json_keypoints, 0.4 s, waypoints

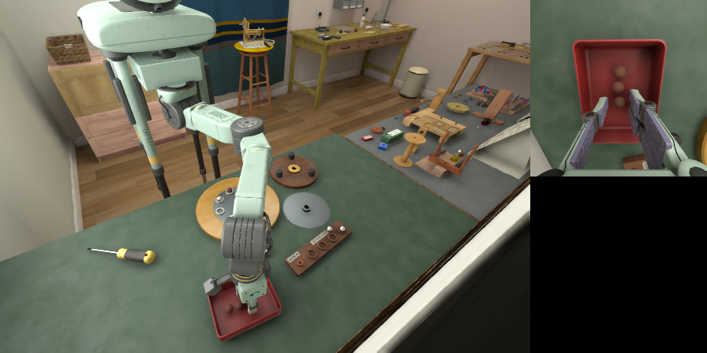R 881 -113 31, 0 0 -100, -98 19 0, 34. Base. Camera 1083 -218 619, -61 43 -67, 56 83 2
{"arm": {"points": [880.6, -112.9, 151.3, 907.0, -118.3, 31.3, 854.3, -107.9, 31.3]}, "base": [0.0, 0.0, 0.000]}

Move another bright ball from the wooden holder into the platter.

{"arm": {"points": [879.2, -100.3, 192.8, 905.4, -105.6, 72.8, 852.8, -95.2, 72.8]}}
